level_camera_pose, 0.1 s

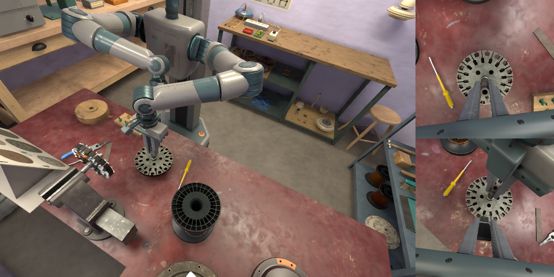R -138 620 568, -1 91 -42, -99 -6 -11, 25. L -143 646 469, 0 100 0, -90 0 44, 18. Base. Camera 747, 10 75 65, 99 -13 0
R465655392499591458401494489025 L464662367500600500410500544018 B500500500

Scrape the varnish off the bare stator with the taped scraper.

R462655392502591459402493480016 L464661367500600500452500588000
